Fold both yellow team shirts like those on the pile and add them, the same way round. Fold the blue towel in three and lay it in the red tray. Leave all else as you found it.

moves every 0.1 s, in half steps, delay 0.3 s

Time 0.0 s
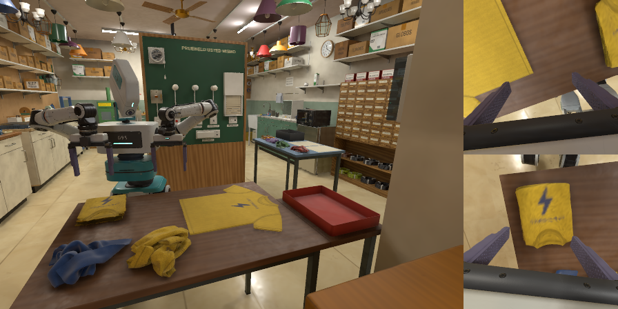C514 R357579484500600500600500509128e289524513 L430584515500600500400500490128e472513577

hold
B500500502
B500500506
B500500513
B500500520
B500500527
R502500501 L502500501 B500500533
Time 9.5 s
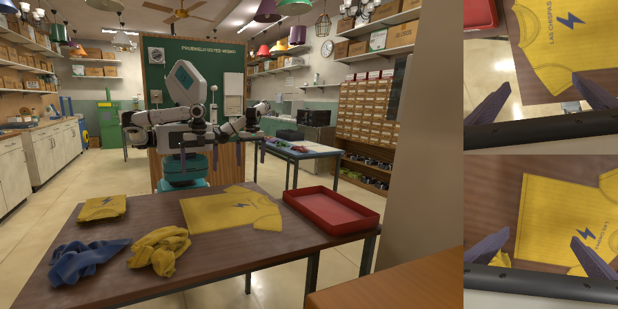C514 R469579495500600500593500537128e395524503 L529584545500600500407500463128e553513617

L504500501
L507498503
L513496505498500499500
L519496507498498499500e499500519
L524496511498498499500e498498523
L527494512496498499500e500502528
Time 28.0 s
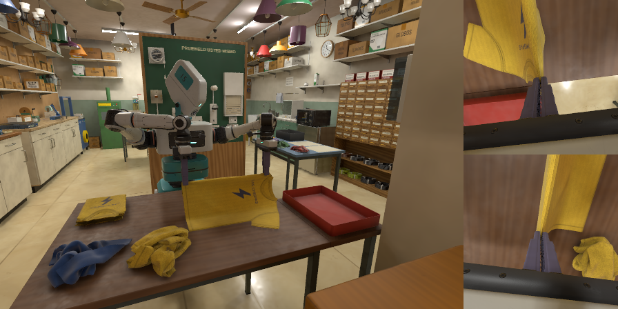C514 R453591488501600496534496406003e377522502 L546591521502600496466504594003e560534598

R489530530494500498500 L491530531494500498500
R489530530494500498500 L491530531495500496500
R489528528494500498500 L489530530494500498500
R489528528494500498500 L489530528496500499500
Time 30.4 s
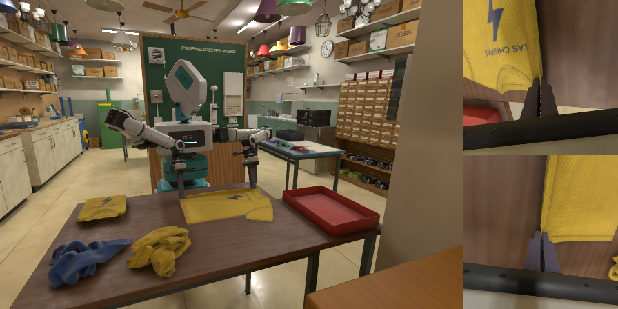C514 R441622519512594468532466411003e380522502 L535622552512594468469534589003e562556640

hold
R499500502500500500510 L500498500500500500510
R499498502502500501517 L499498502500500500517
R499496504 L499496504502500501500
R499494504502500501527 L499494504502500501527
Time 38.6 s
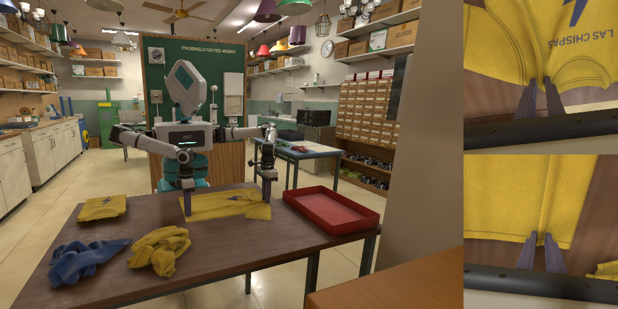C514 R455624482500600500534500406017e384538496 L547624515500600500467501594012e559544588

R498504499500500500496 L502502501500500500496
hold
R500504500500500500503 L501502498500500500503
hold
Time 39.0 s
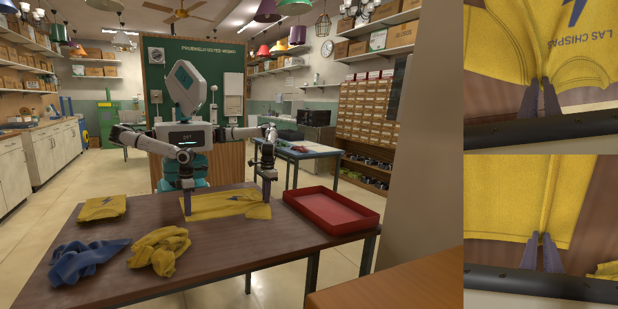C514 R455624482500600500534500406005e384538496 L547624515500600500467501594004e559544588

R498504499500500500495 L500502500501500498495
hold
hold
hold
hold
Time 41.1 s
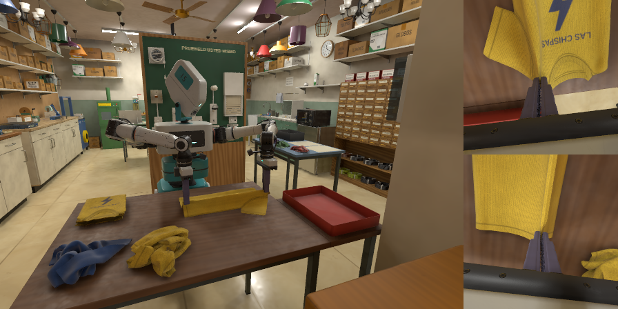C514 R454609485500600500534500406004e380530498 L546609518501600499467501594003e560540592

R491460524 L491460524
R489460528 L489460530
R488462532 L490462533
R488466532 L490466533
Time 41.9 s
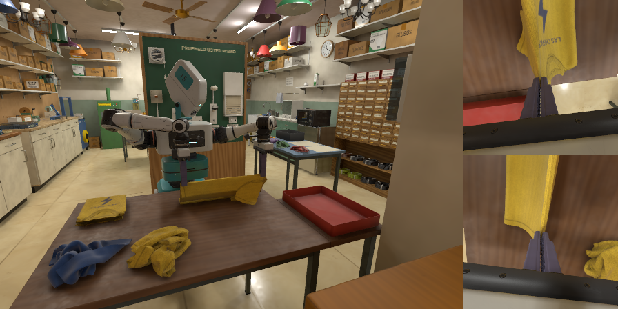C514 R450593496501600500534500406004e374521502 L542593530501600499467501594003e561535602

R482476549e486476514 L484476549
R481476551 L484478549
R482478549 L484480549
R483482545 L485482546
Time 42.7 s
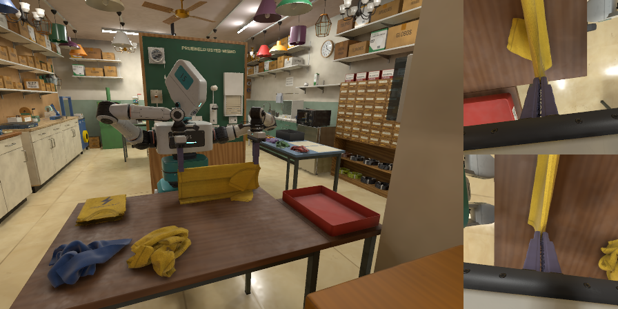C514 R443583516501600500534500406004e368514507 L535583549501600500467501594003e563536616

hold
hold
hold
hold
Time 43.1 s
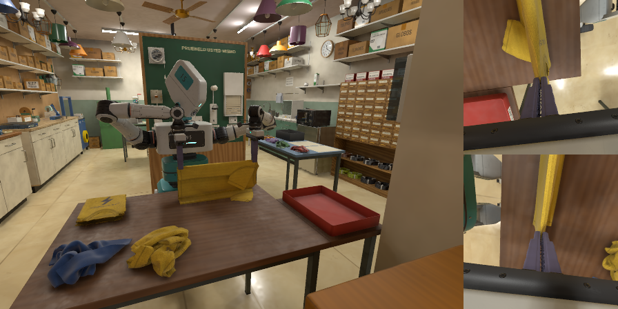C514 R442582518500600500534500406004e367513508 L535582551501600500467500594003e563536617

hold
hold
hold
hold
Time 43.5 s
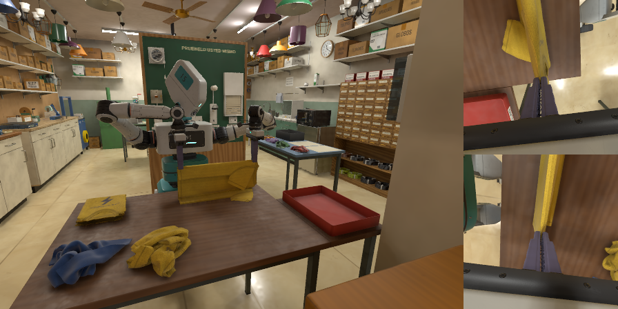C514 R442582518500600500534500406004e367513508 L535582551501600500467500594003e563536617

hold
hold
hold
hold
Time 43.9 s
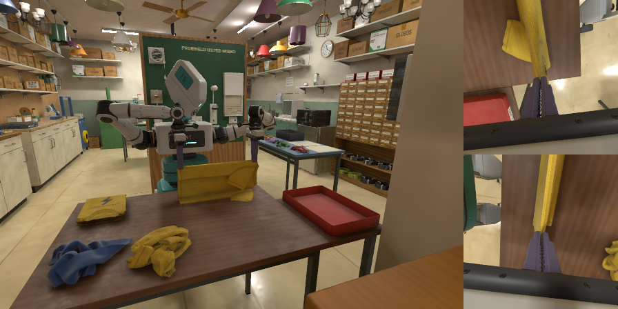C514 R442582518500600500534500406004e367513508 L535582551501600500467500594003e563536617

R499502504 L498500506
R496504509 L496502511
R494506517 L496506518
R493506519 L495508519
R494508517 L494510517
R496510511 L496510511
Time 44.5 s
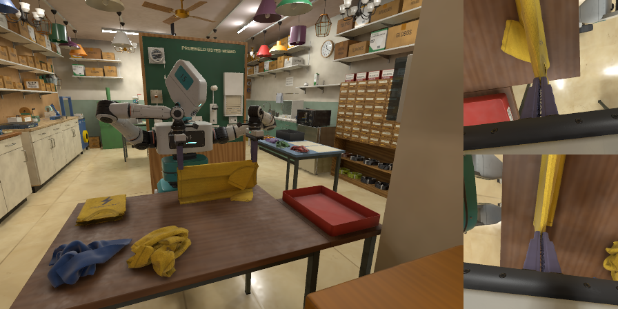C514 R441583519500600500534500406004e367513508 L534582552501600500467500594003e563536618

R499512502 L499512502
R501514492 L504512491
R504514482 L507514481
R509514476e508504496 L509516476
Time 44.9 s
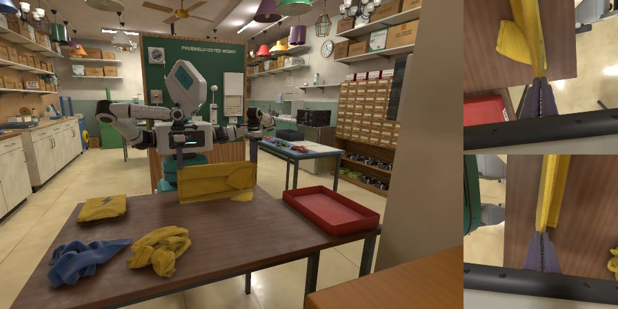C514 R440585523500600500534500406004e366513508 L533585556501600500467500594003e564538621

R511516472 L510516474
R511518472 L510516474
R509520476502500501500 L509518476502500501500
R507520475504500501500 L509520476504500501500
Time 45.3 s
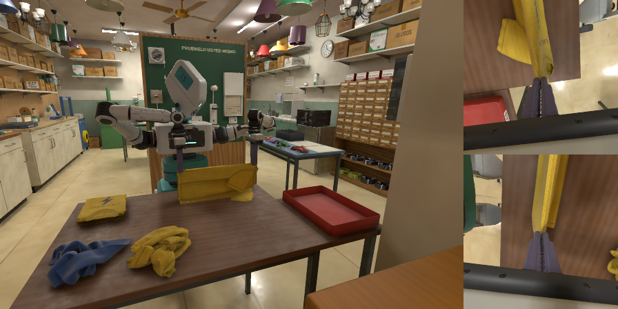C514 R442588518500600500534500406004e368515506 L534588552500600501467500594003e564538618

R507522475506500502500 L509524476504500501500
R509524476506500502500 L509524476504500501500
R509524476506500502500 L510524474506500502500
R510526474504500501500 L510526474506500502500
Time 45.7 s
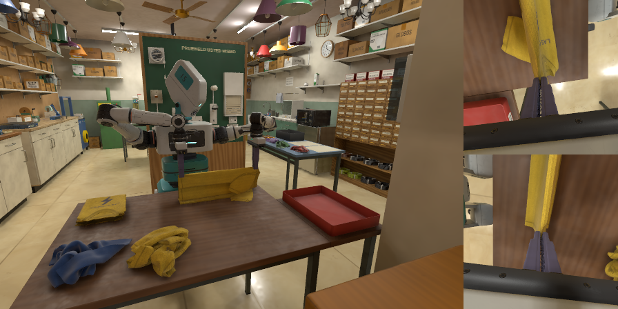C514 R443592513499600503534503406004e370519504 L536592546499600503467497594003e563538613

R508528473504500501500 L510526474506498502500e495492473
R508526473506500502500 L510526474504500501500e495494473
R510526474506500502500 L510526474504500501500
R510528474506500502500 L509528476506500500500
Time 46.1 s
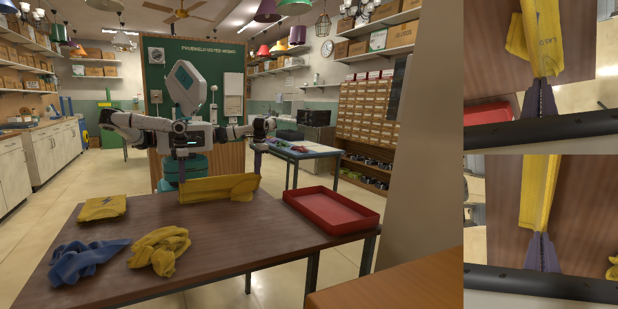C514 R446598507498600507534507406004e373523501 L538598541498600507467492594003e563537606

R509528476506500502500 L509528476506500500500
R507526475506500502500 L510526474504500501500
R509526476506500502500 L509526476506500502500
R509528476507500503500 L509528476507500503500
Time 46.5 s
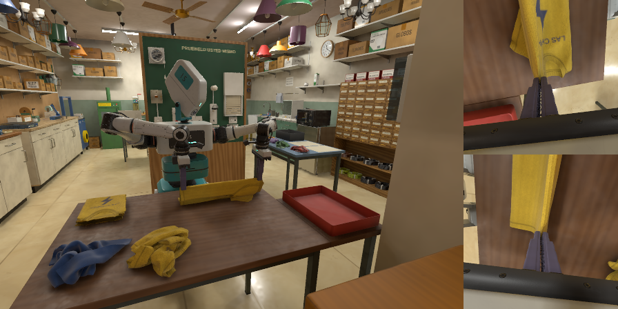C514 R448604502496599512533512407004e376528499 L540604535496599512467488593003e562538599

R507528475509500504500 L509528476509500504500
R507528477509500504500 L509528476509500504500
R508528478509500504500 L508528478510500502500
R508526479509500504500 L508526479510500502500
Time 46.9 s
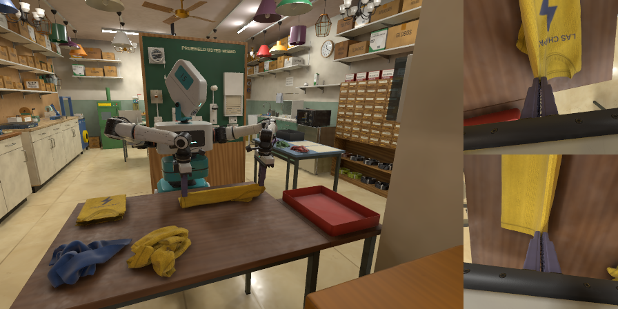C514 R450610496494598517533518407004e381533497 L542610530494598517467482593003e560540591

R507524481509500504500 L507524481509500504500
R506522483507500503500 L506522483507500503500
R506520485506500502500 L506520485506500502500
R506518485506500502500 L506518485504500500500
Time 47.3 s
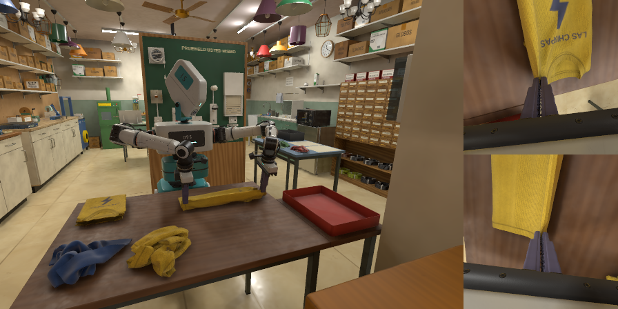C514 R451616492491597525532526409004e387539496 L544616525492597525467474591003e556543582

R503518486 L505518487504500500500
R504516489504500501500 L504516489504500501500
R503512493504498501500 L503512493504500501500
R502508494504500501500 L502506494504500501500
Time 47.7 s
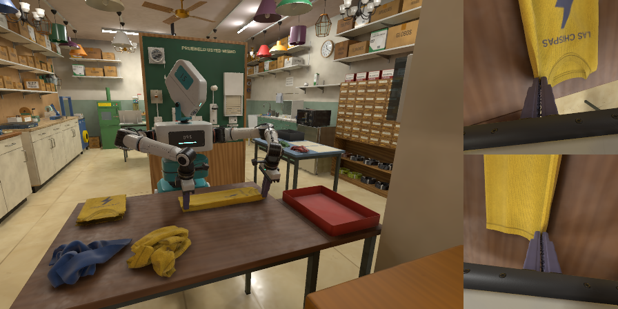C514 R452620488490595530532531410004e391544496 L545620521490595529468469590003e553545576

hold
hold
hold
R501498498500500500510 L501500498500500500510e496490499
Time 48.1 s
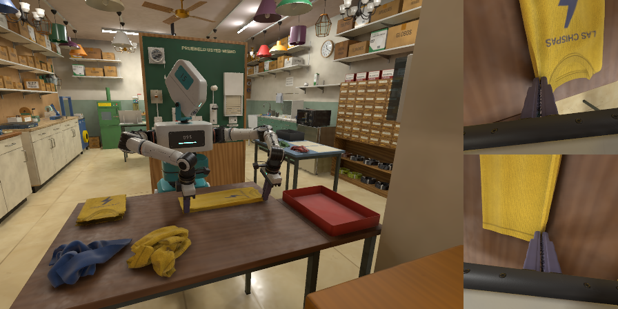C514 R453622487489594532532534411004e394546497 L546622520489594532468466589003e552547573

R501498496500500500516 L501500496500500500517e495490496
R501496496 L501496496e497498497
R501494496498500499526 L501494496498500499524
R501492496 L501492496
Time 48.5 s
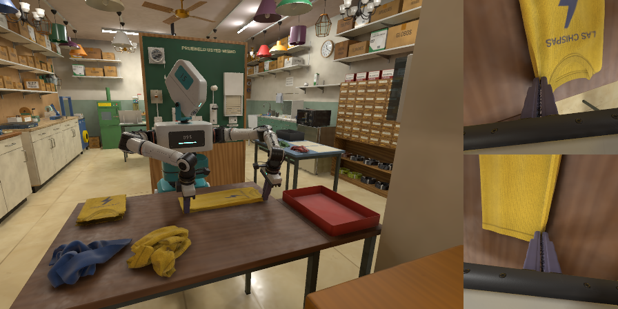C514 R453622486489594532532534411004e394546497 L546622520489594532468467589003e551546572

R501492496498500499505 L501490496498500499505
R501488498498500499500 L501488498498500499500
R499482502496500499505e493478502 L499482502496500499505
R499476504494500498500 L499476504494500498500
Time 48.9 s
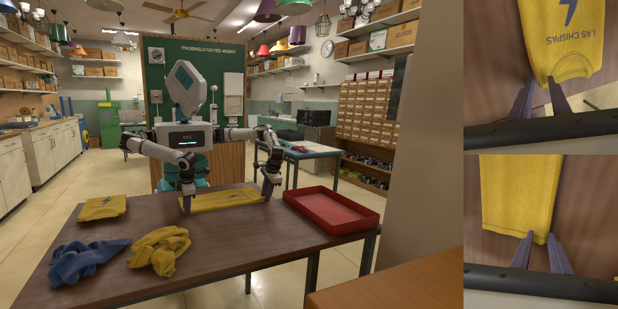C514 R453621485489595531532533411035e394545497 L546621519489595531468468589035e551545572

R499472504493500497505 L499472504493500497505
R499476502494500498500 L499478502494500498500
R499484502494500498500 L499484502494500498500
R500492500 L500492500
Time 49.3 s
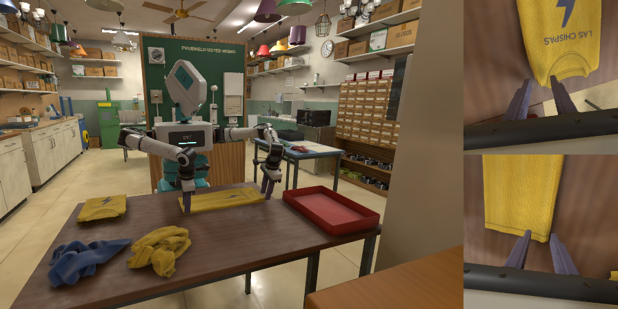C514 R453617486491596528532529410045e391540497 L546616519491596527468471590045e553543576

L500496500
hold
hold
R504500501497512503500 L496500500498488499500
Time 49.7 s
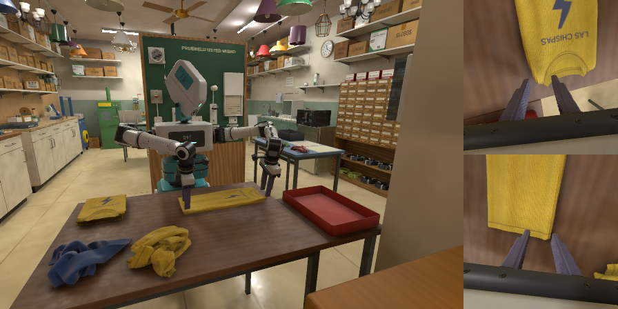C514 R453613486492597524533525409045e389538497 L546613519492597524467475591045e554541578

R509498504494526504503 L489498502494474498500
R516494504492530505500 L483494506493468497500
R521492506492530505500 L474492512493468495503
R529490509492532504500 L467492515493468495500e513488533
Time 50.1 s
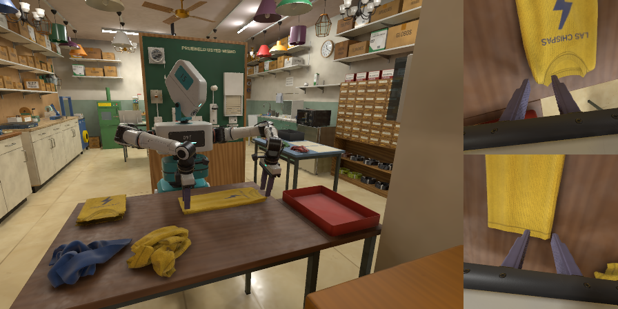C514 R453614486492597524529525408045e390538497 L546613519491597523464475590045e554541578

R533490510492532504500 L460490517493468497500e512482537
R536488511492530504500 L454488519493468497500
R540488513492530504500 L452488520493468497500
R542488514494530504500 L451488522493468497500
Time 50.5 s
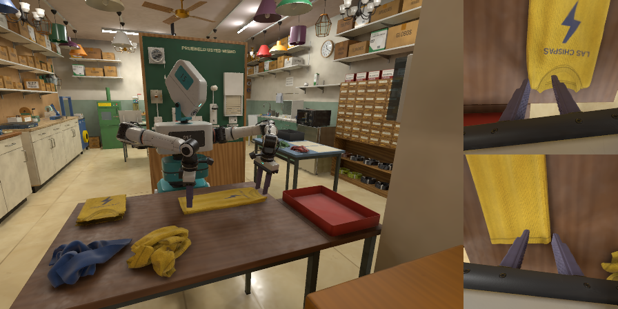C514 R458612487493598520506520402048e392535499 L540612521490598515443482580045e557540585

R542488514494530504500 L449488522493468497500
R542490514492532504500 L447490521494468498500
R540492513492530504500 L452492519494470498500
R525496507495518502500e519508505 L471494510496482499500
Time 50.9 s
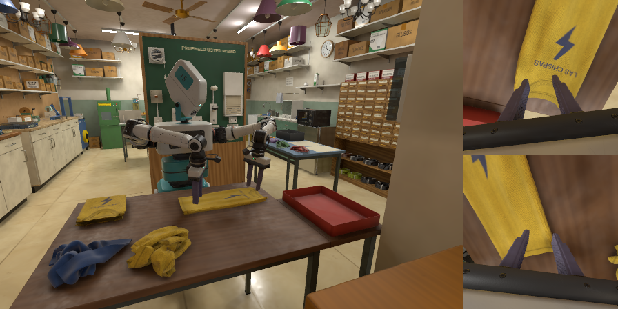C514 R467609490494599516483515403048e399533501 L530609526490599507425488565048e560537593

R507498503e501524492
Re493536485
Re493542485
Re494544487
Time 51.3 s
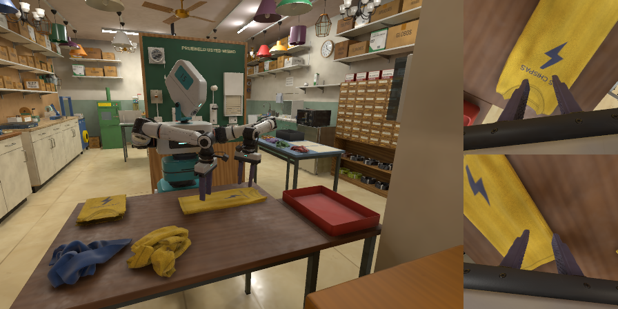C514 R474607493494599512463509408048e406534503 L521607530492600500413493549048e560535596

R504500501499504502503e502536494 L495500502500496500503
R519500505497514503500e519520505 L478500509496484499500
R532500512494526504500e531502514 L461500513493472497500
R536502513495532502500 L454500515493468497500
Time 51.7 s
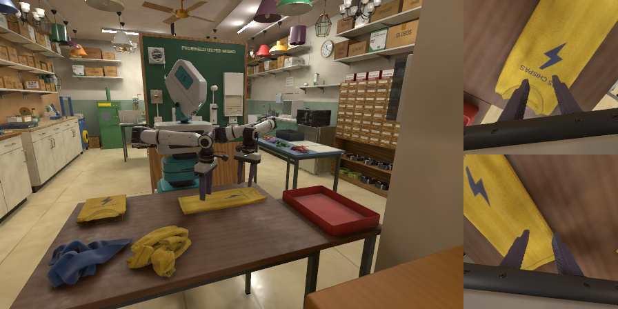C514 R474608493495599512463509408048e405543501 L520608530492600501413492548048e560535596

R537504514496532500500 L450504513492468499500
R541508515496532500500 L446510512492468499500
R542512518497532501500 L446512514492468499500e487482482
R542516518497532501500 L444514513492468499500
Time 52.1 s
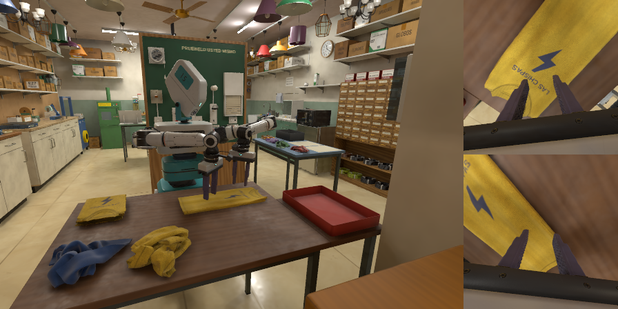C514 R481608495495599510445505416051e412543504 L512608532494600494405496530051e560533597

R542516518496532500500 L442516512492468499500
R541516517496530500500 L445518511492468499500
R535516515497530501500 L451516511492468499500
R531516514498532499500 L459514508492468499500
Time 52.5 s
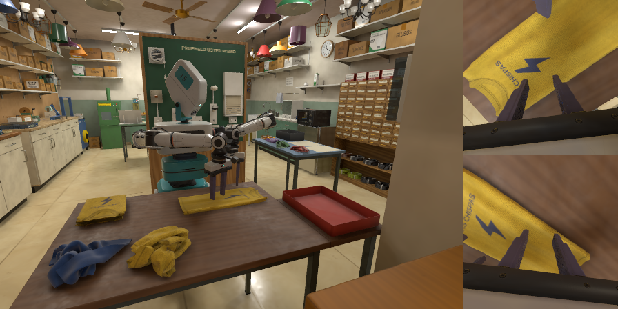C514 R490610499496599509427503432051e420544509 L500610535498599487400499506051e557529591

R526512510496532499500 L466512506490468498500
R519508507496532500500 L477508504490468498500e471480468
R511506504497528501500 L487506501492472499500
R506502502498516499500 L494502500496484500500
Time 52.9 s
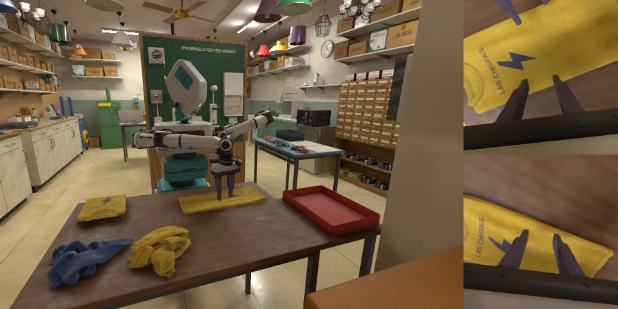C514 R497614502497600508413501452051e426546513 L490614537504598480402501482051e551526581

hold
R500500500500500500500
hold
R500500500
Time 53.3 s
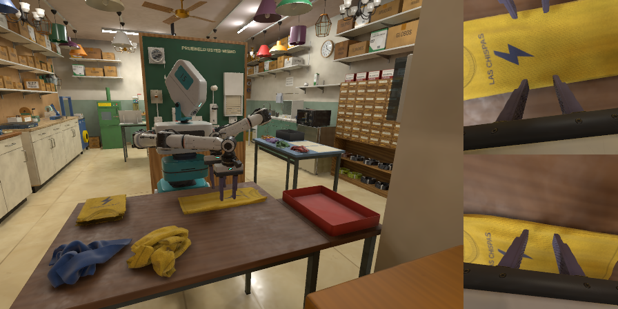C514 R499615503498600506406500466051e427546514 L487615537509597476406500467051e547524578

hold
R500502500 L500502500
R500506500 L500508500
R498514499 L499514502
R498522499 L499522502
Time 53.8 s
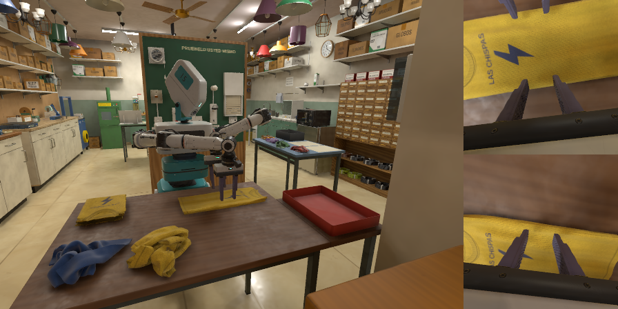C514 R499615503498600507406500466051e427547514 L487615537508597477406500467051e548524578

R498528499 L498526499
R498530499 L498528499
R498528499 L500526500
R500522500500500500497 L499520502500500500497
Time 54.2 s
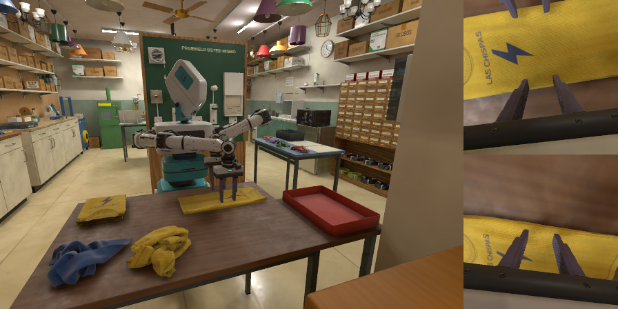C514 R499618503498600507406500466051e427548514 L487618537508597477406500467051e548525577

R500514500 L497514501500500500509
R501508498500500500490
R501506498500500500490
R500506500500500500503
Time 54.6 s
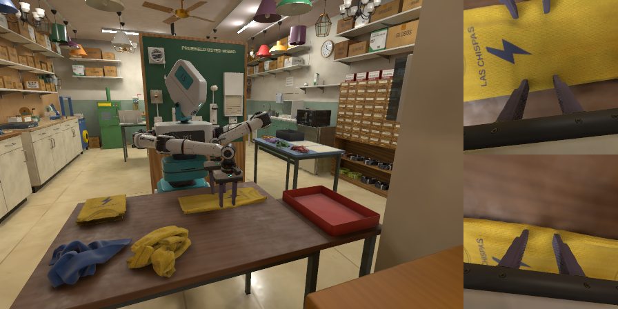C514 R499623503498600507406500466051e427551513 L487623537508597477406500467051e547528574

hold
hold
R500504500500500500493 L502506501502500501490
R500504500500500500490 L502506501502500501490
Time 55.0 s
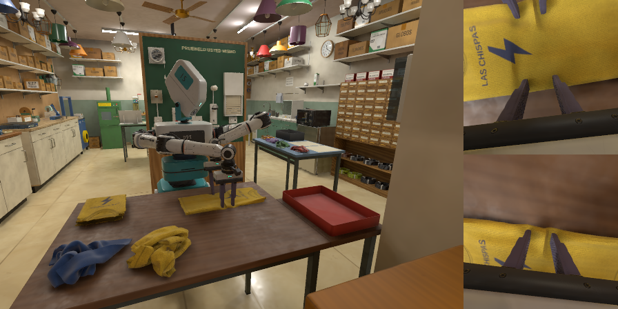C514 R499624503498600506406500466041e427551513 L487623537509597476406500467050e547528574

R500506500502500501490 L501506503502498501490
R500506500502500501490
L502506501503500499497
R500506500500500500504 L502506501503500499504
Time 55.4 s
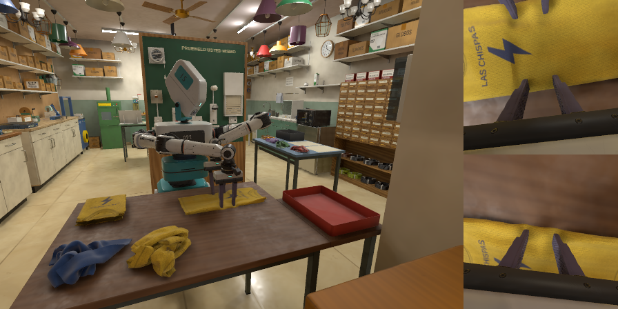C514 R499624503498600506406500466050e427551513 L487623537508597476406500467050e547528574

R500506500500500500496 L502506501500500500496
L502506501500500500490
L502506501500500500490
R500504500502500501490 L500506500502500501490
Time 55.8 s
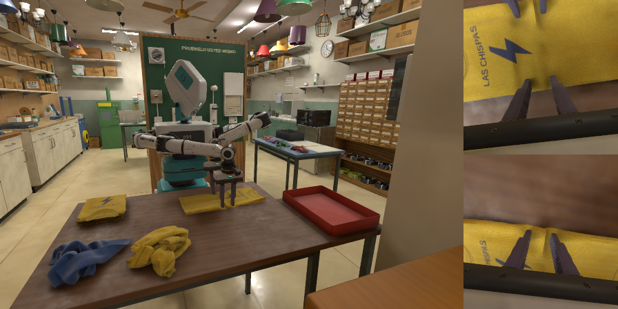C514 R499624503498600506406500466040e427551513 L487623537509597477406500466044e547528574

hold
R500506500500500500504
hold
L502506501500500500503
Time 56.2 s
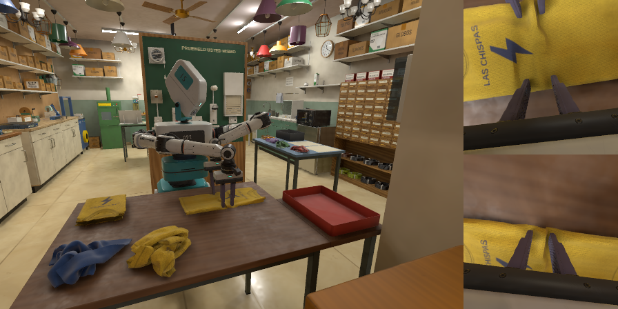C514 R499624503498600507406500466034e427551513 L487623537508597477406500467044e547528574

R500504500500500500496 L502506501500500500496
R500504500500500500490
R500504500502500501490
R500504500502500501490
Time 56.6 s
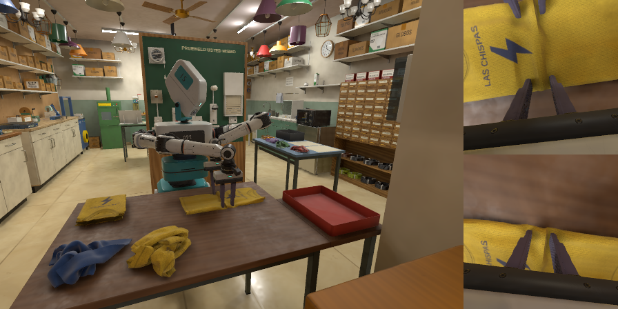C514 R499624503498600506406500466037e427551513 L487623537508597477406500467037e547528574

R500506500500500500504
hold
R500504500
R500504500502500501496 L501506503503500499491
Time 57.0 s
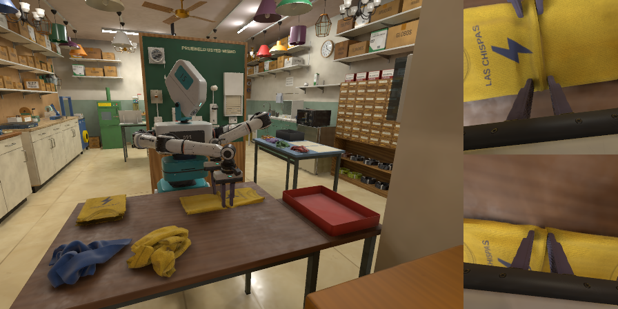C514 R499624503498600507406500466028e427551513 L487623537508597477406500467030e547528574

L501506503503500499490
L502506501500500500503
hold
hold
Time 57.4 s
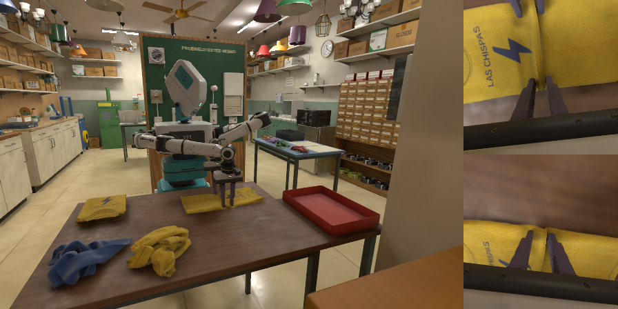C514 R499624503498600507406500466031e427551513 L487623537509597477406500467021e547528574

hold
R500504500500500500491 L502506501502500501490
L502506501502500501490
R500504500500500500503 L500506500500498500490
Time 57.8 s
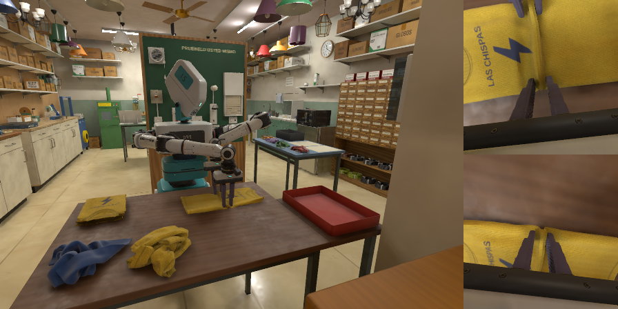C514 R499624503498600507406500466024e427551513 L487623537508597476406500467024e547528574

hold
L501506503503500499504
R500504500500500500493 L501506503502500501496
R500504500500500500491 L501506503500500500491
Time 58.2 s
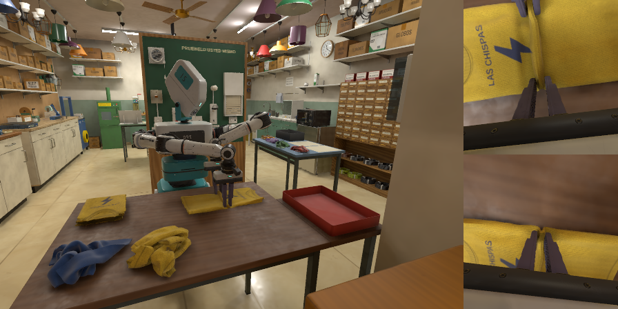C514 R499624503498600507406500466016e427551513 L487623537508597476406500466015e547528574

R500504500500500500491 L501506503500500500491
R500504500502500501491 L501506503502500501491
hold
L502506501
